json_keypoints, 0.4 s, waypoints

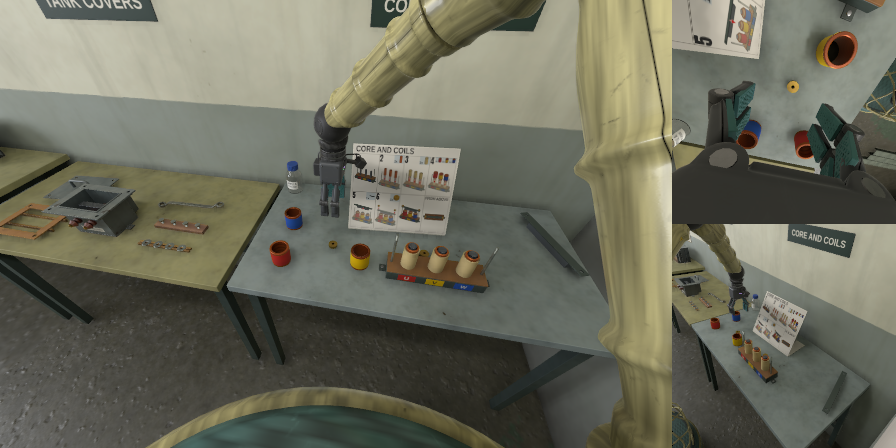R 719 129 164, -1 0 -100, -100 1 1, 80. Base. Camera 132 14 641, 72 13 -68, 18 -98 0
{"arm": {"points": [720.5, 128.5, 284.0, 769.1, 128.4, 163.6, 669.6, 129.1, 164.5]}, "base": [0.0, 0.0, 0.000]}

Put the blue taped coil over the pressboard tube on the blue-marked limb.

{"arm": {"points": [770.3, 269.9, 227.8, 819.2, 269.3, 107.4, 719.6, 269.9, 108.2]}, "base": [-0.1, 0.0, 0.000]}
